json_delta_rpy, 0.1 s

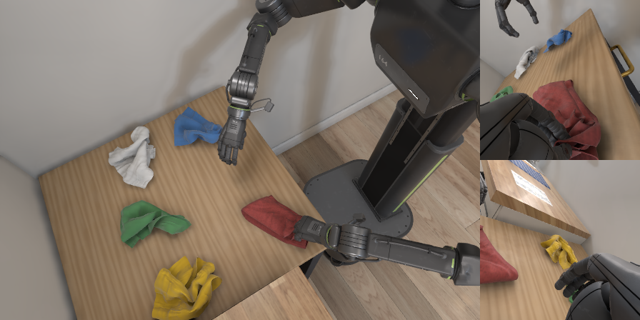R 518 -102 969, 12 13 -98, 67 72 18, 49, tips 12 8 105, 18 70 106, 3 70 105, -11 71 102, -23 73 92. L 418 158 858, 7 -9 -99, -55 83 -11, 0, tips 13 -37 102, 18 -48 105, 3 -44 104, -10 -43 102, -23 -44 92. Base. Camera 627 375 1802, -11 -48 -87, -92 38 -9

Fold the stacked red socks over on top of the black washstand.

{"right": {"grip": 0.62}, "left": {"position": {"x": 0.9, "y": -1.9, "z": 2.2}, "rotation": {"roll": 0.5, "pitch": 0.5, "yaw": 0.0}, "index": {"index_x": -0.9, "index_y": 1.3, "index_z": 0.3}}}
